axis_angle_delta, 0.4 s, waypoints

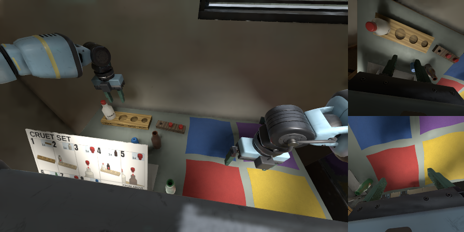R 330 -204 983, 0 0 -100, 0 -100 0, 110. L 552 343 1013, 0 -1 -100, 12 -99 1, 46. Base. Head 8 48. Camera 132 11 1408, 66 9 -74, 14 -99 0

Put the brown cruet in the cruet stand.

right position: 0.0 0.0 0.0
left position: -6.0 -15.3 -0.6; rotation: 0.00 0.03 1.00 10.7
